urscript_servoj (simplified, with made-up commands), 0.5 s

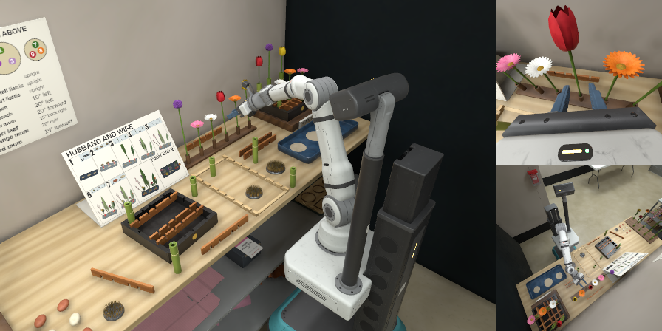R joints 21 22 98 69 31 -89, 726 -136 164, 79 21 -58, 26 -96 0, 36. Torso joints 296. Base. Camera -425 988 1034, 56 -59 -58, -74 -67 -2
servoj([0.3583, 0.3827, 1.7032, 1.2073, 0.5347, -1.5527])
rq_move(172)
set_torso([0.296])
set_base([0.000, 0.000, 0.0000])

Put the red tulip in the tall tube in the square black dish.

servoj([0.3121, 0.4651, 1.5747, 1.1273, 0.5158, -1.4352])
set_base([0.000, 0.000, 0.0002])
